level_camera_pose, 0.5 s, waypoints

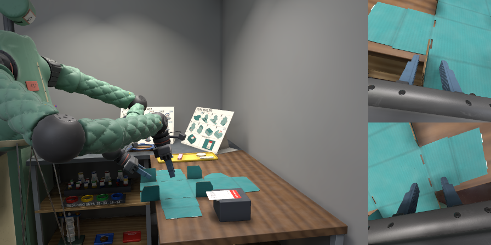R -56 383 1166, 26 97 2, 5 0 -100, 43. L -178 462 1375, 79 60 12, 15 0 -99, 40. Base. Camera 503, 0 15 99, 100 2 0
R486596542526597502505500400043 L455616594579560512515500401040 B500500500

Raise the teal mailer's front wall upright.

R486596541 L456615594578561512515500401000
